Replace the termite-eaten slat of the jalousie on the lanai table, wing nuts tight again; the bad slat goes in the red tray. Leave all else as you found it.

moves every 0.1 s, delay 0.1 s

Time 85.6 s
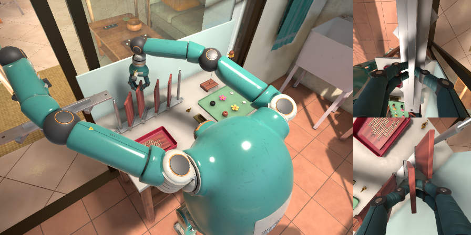C550 R457673440491600501401491514004t500489645i512510646m488510646e535618423 L384654383517598498445511583006t500511645i512488646m488488647e424611330

R505501499
R506500500
R506501500
R505501500500500501500
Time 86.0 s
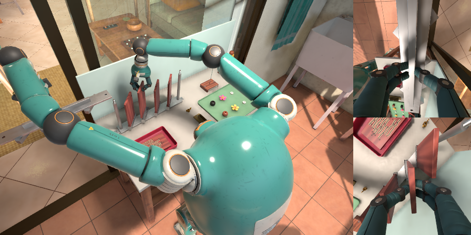C550 R460674440491600502402490515004t500489645i512510646m488510646e539615427 L384654383517598498445511583006t500511645i512488646m488489647e424611330

R505502499
R503504500
R501505500
R500506500
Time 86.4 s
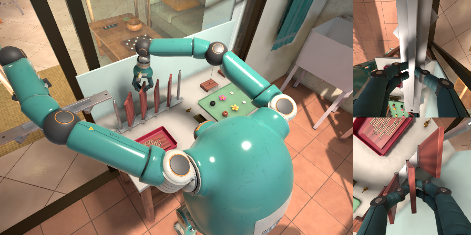C550 R461675440490599502402490515004t500489645i512510646m488510646e541615429 L384653383517598498445511583006t500511645i512488646m488489647e424611330

R500505500
R500506500
R501508500
R501510500
